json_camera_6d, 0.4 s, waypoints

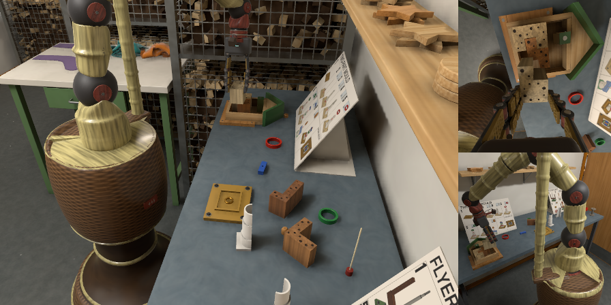R 29 -247 1353, -3 94 33, 97 11 -22, 50. Base. Camera 701, -1 -83 -56
{"arm": {"position": [0.029, -0.247, 1.353], "rotation": [0.247, -0.315, 0.916, 0.969, 0.108, -0.224], "gripper": 0.050}, "base": [0.000, 0.000, 0.000]}

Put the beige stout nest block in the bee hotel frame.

{"arm": {"position": [0.024, -0.247, 1.368], "rotation": [0.155, -0.317, 0.936, 0.987, 0.090, -0.133], "gripper": 0.041}, "base": [0.000, 0.000, 0.000]}
